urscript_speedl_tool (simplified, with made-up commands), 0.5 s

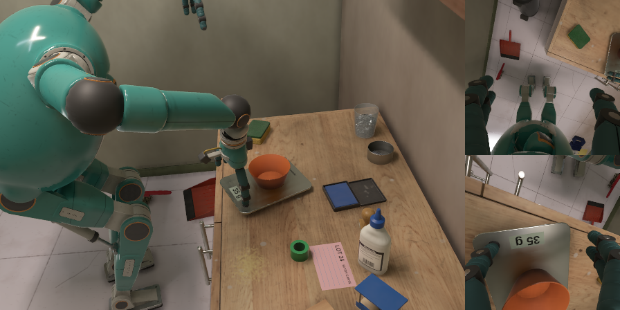R -76 688 834, -11 97 23, -39 -26 88, 122, tips 0 -70 145, 12 69 147, -12 69 146. L -147 395 1205, 0 100 0, 32 0 -95, 126, tips 0 75 145, 12 -74 147, -12 -74 147. Camera 738, -7 59 80, 99 11 0

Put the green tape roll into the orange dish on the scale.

right: speedl(in_tool([-0.006, -0.011, -0.096, 0.11, 0.00, 0.02]), a=5)
right: rq_move(85)
right: set_thumb([0.000, 0.032, 0.000])
right: set_index([0.000, -0.044, 0.000])
right: set_middle([0.000, -0.049, 0.000])
left: speedl(in_tool([0.000, 0.000, 0.000, 0.00, 0.00, 0.00]), a=5)
left: rq_move(0)
left: set_thumb([0.000, 0.000, 0.000])
left: set_index([0.000, 0.000, 0.000])
left: set_middle([0.000, 0.000, 0.000])
